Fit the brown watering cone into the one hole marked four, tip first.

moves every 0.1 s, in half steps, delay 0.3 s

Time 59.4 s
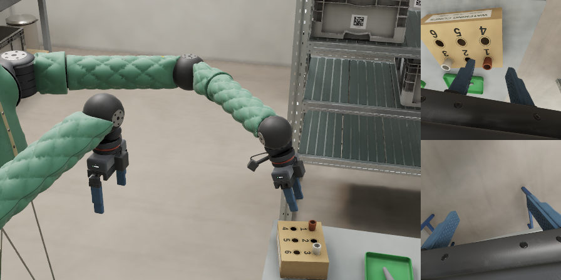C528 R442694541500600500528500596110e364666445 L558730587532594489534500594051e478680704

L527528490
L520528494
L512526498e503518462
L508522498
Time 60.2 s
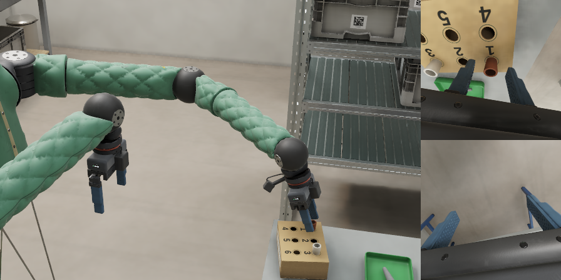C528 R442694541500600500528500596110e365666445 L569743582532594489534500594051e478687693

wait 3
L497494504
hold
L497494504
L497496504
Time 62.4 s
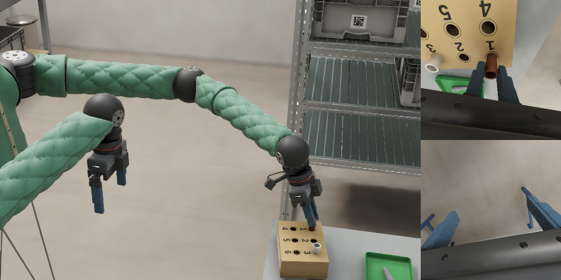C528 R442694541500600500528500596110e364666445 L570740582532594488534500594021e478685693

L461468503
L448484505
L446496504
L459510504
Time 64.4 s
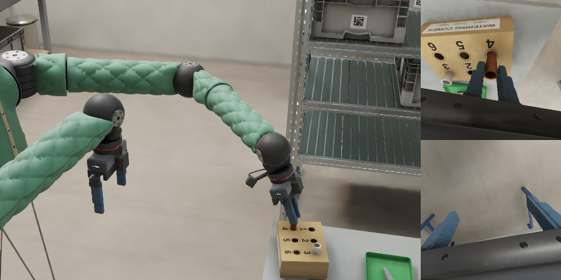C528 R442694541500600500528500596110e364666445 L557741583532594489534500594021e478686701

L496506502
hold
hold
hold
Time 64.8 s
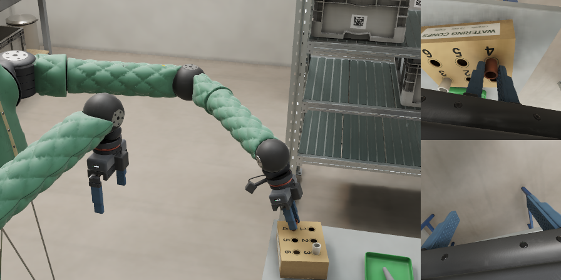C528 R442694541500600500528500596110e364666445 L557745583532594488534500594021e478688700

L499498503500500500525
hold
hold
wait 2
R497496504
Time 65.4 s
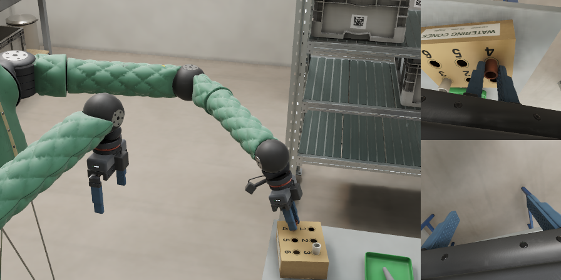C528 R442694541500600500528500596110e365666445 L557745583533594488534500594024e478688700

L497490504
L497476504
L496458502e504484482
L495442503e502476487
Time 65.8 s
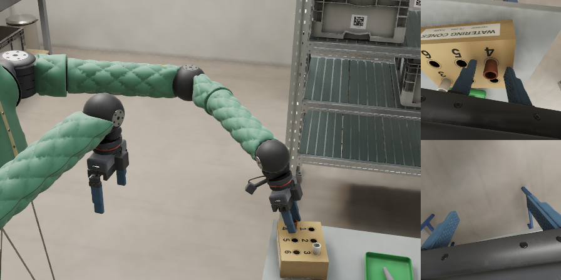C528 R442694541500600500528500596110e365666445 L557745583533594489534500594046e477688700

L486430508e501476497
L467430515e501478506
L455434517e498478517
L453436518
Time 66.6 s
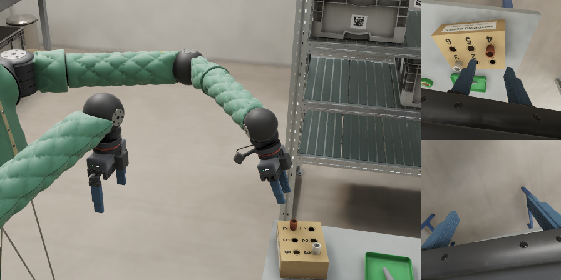C528 R442694541500600500528500596110e364665445 L548722586533594488534500594046e477677707

hold
hold
hold
hold
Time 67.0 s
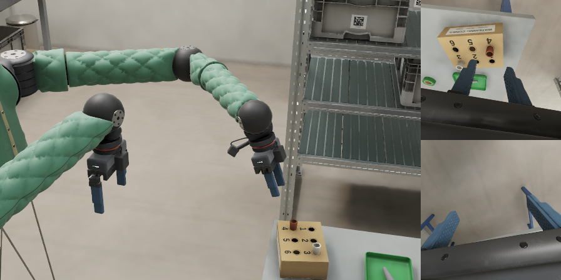C528 R442694541500600500528500596110e364665445 L545719587533594488534500594046e476675710

hold
hold
hold
hold
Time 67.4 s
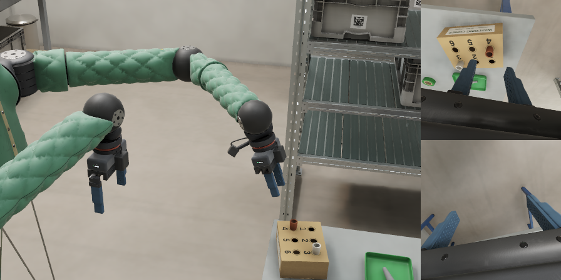C528 R442694541500600500528500596110e364665445 L545719587533594489534500594046e476675710

hold
hold
hold
hold
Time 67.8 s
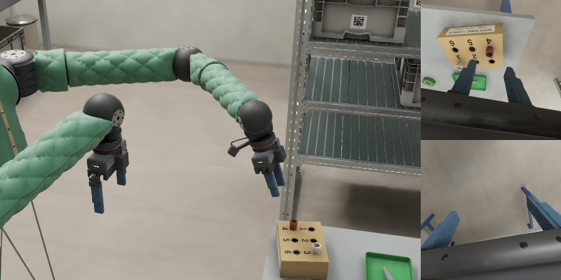C528 R442694541500600500528500596110e364665445 L545719587533594489534500594046e476675710

done
